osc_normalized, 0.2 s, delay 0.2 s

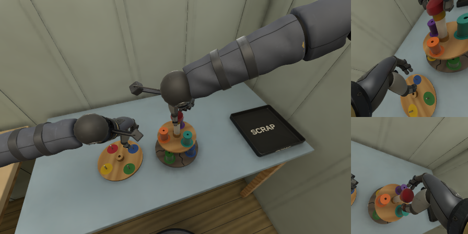R 497 -6 233, 0 1 -100, 99 -16 0, 51, tips 15 13 125, 24 80 125, 7 79 125, -10 40 66, -22 39 59. L 455 164 141, 0 0 -100, -98 17 0, 38, tips 15 -20 124, 24 -73 125, 6 -73 125, -10 -40 66, -22 -39 60. Base. Head 0 48. Camera 129 0 630, 67 0 -74, 0 -100 0

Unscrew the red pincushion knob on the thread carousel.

[0.000, -0.003, 0.005, -0.005, 0.006, -0.642, -0.07, 0.000, 0.000, 0.000, 0.000, 0.000, 0.000, 0.000, 0.000, 0.000, 0.000, 0.000, 0.000, 0.000, 0.000, 0.000, 0.000, 0.000, 0.000, 0.000, 0.000, 0.000, 0.22, 0.000, 0.000, 0.000, 0.000, 0.000, 0.000, 0.000, 0.000, 0.000, 0.000, 0.000, 0.000, 0.000, 0.000, 0.000, 0.000, 0.000, 0.000, 0.000, 0.000]
